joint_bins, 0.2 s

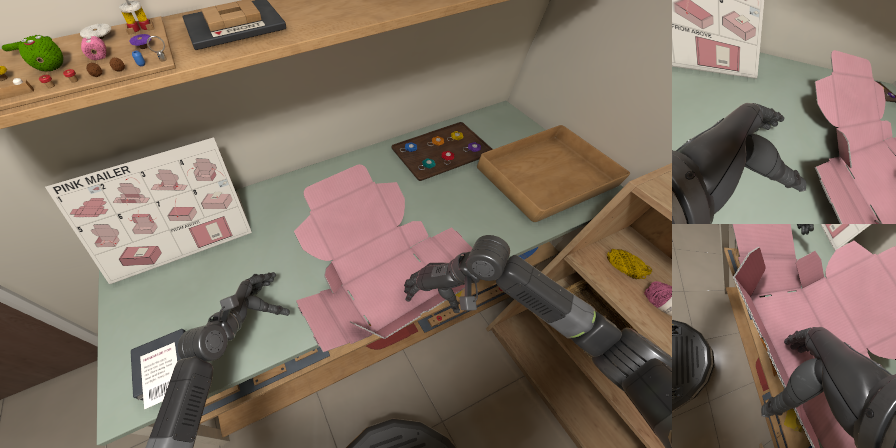R joints 31 35 -36 101 56 -81 -10, 426 -160 856, -20 -9 -98, 63 75 -20, 96, tips 15 -12 123, 21 106 124, 4 106 126, -13 107 121, -28 104 102. L joints 29 44 -36 83 82 -35 34, 552 209 885, 8 -81 -59, -98 -17 11, 96, tips 15 10 124, 21 -104 125, 4 -104 126, -12 -105 122, -28 -103 103. Torso joints 353. Base. Camera 169 130 1640, 58 -13 -80, -28 -96 -4

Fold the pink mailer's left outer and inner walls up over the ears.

123 127 132 134 114 129 155 255 128 128 128 128 128 128 128 128 128 128 128 128 128 128 128 127 128 128 129 126 129 130 255 128 128 128 128 128 128 128 128 128 128 128 128 128 128 128 128 128 128 128
